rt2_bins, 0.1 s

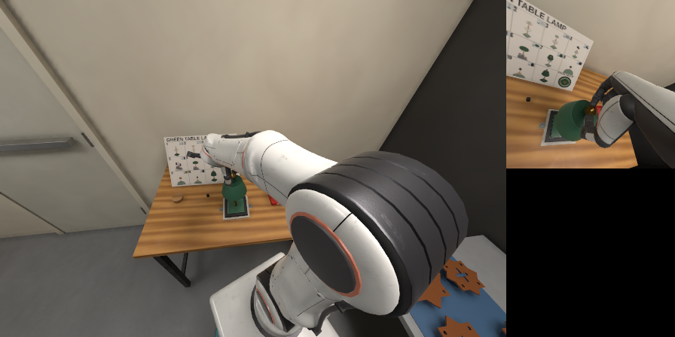R 520 -67 242, 1 1 -100, 69 -72 -1, 11, tips 24 43 154, 26 86 156, 9 64 89, -15 61 80, -31 59 72. Camera 13 116 797, 64 -36 -68, -49 -87 0

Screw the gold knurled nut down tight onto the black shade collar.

0 128 128 128 128 128 91 255 128 128 128 128 128 128 128 128 128 128 128 128 128 128 128
